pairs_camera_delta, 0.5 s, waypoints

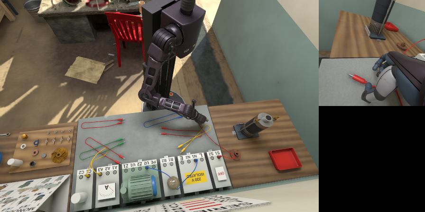R 284 83 1082, 15 13 98, 88 44 -19, 21, tips 13 16 90, 14 62 92, 5 37 63, -8 33 56, -18 33 50. Base. Camera 1026, 3 -45 -89

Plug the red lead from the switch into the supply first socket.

position x=+7 y=-4 z=+24 rotation rx=-0.5 ry=-0.3 rz=-0.7 grip=-7 thumb thumb_x=+1 thumb_y=+5 thumb_z=+0 index index_x=+1 index_y=-7 index_z=+0 middle middle_x=+0 middle_y=+0 middle_z=+0 little little_x=+0 little_y=+0 little_z=+0 | base forward=+0 left=+0 turn_left=+0.0
